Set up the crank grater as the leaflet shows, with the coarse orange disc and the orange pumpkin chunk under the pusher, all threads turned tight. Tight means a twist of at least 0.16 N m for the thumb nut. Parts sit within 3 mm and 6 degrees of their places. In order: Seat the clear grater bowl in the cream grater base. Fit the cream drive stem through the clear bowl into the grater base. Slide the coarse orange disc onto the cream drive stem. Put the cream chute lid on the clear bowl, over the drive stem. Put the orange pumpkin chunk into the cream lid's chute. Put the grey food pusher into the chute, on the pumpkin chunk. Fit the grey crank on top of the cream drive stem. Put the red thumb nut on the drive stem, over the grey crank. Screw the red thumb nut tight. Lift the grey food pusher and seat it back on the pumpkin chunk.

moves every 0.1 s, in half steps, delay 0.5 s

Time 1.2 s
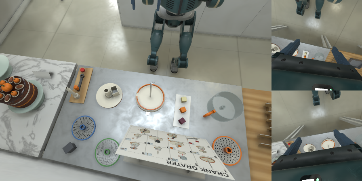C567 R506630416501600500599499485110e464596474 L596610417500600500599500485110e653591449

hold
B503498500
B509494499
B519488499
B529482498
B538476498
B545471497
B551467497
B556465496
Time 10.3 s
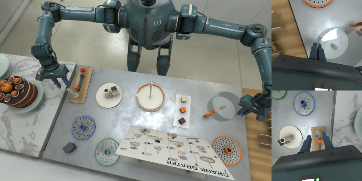C567 R395673331502594466400500494038e380632422 L628701298490598486419500558004e634646380

L406434512500514502500
L406438512500516502500
L406438510502516502500
L406438510502516502500
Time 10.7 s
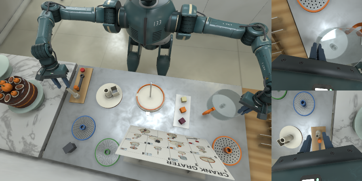C567 R395673331502594466400500494038e380632422 L622692298490599486421501561004e633645380

L406436510502514502500
L406436512500514502500
L406436510500516500500e463456473
L406438510500516500500e459454473
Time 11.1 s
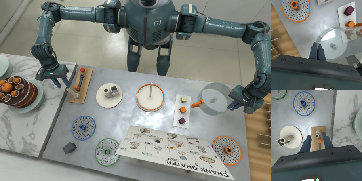C567 R395673331502594466400500494038e380632422 L603679301489599487428501569004e631640378

L406436510502516502500e453454471
L406438510502514502500
L406440510500514502500
L402446512500516500500
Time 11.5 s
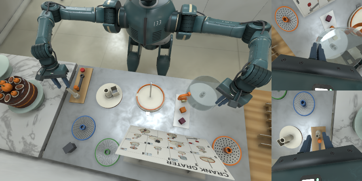C567 R395673331502594466400500494038e380632422 L584666303487599489435501576004e626634372

L398454512500516500500
L394468513500516502500e435466474
L390480513502516502500e433470476
L390490513502516502500e431476474
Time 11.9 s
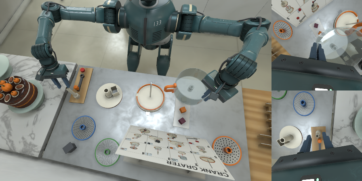C567 R395673331502594466400500494038e380632422 L565653305486599491444500583004e616624366

L390498513500516502500e431484474
L406504510500514502500e439490479
L424504510500510502500
L446502507500506502500
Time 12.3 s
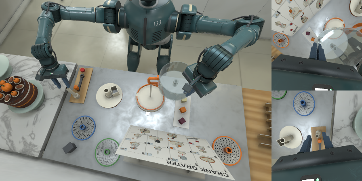C567 R394673331502594466400500494038e380632422 L543645307485599492454501589004e604617361

L466500505500504502500
L484500502
L496500500502502500500
L500498500
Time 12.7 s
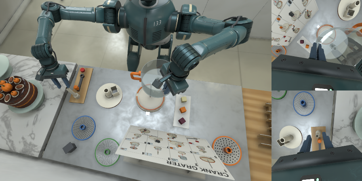C567 R394673331502594466400500494038e380632422 L522644309484599493464500593004e589613355

hold
L500498502502500502500
hold
hold
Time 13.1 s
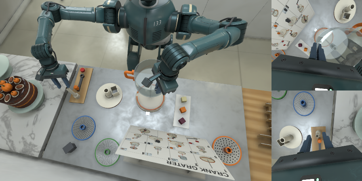C567 R395673331502594466400500494038e380632422 L516645310484598493466501594004e584612354

hold
L504502500502496500500
L506504502502494502500
L506504502502494502500
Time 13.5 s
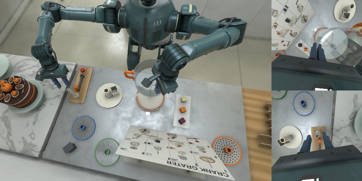C567 R395673331502594466400500494038e380632422 L516645310484598494467500594004e584612354

L504504502500496502500
L502508502
L500514502
L500516500
L500518500
